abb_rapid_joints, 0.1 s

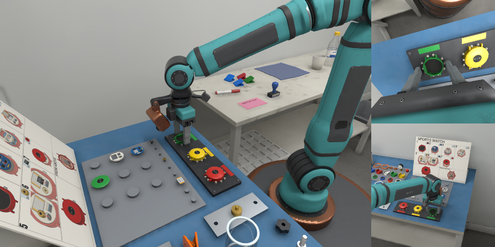R joints 15 -8 121 0 66 -26, 535 -127 833, 0 0 -100, -19 98 0, 61. Camera 707 527 1302, -23 -82 -53, -96 29 -3
MoveAbsJ [15.0,-7.6,121.0,0.0,66.2,-25.9], vmax, fine, tool0;
g_MoveTo 61.2;

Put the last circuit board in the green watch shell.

MoveAbsJ [14.5,-6.9,118.4,0.0,68.2,-25.4], vmax, fine, tool0;
g_MoveTo 56.2;
